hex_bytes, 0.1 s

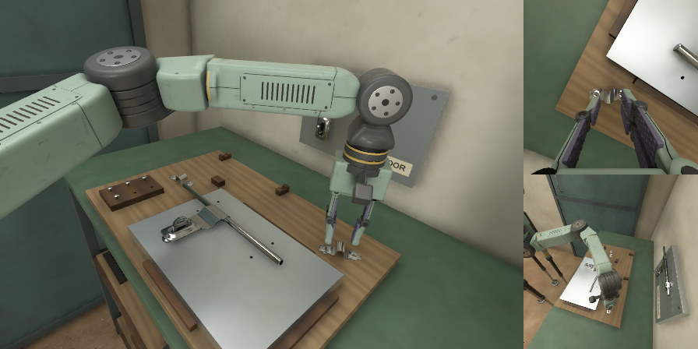R 168 333 392, -1 100 0, -97 -1 26, 34. Camera 406, 3 49 87, 100 -6 0

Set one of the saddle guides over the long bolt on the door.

8017FF800800800800B84
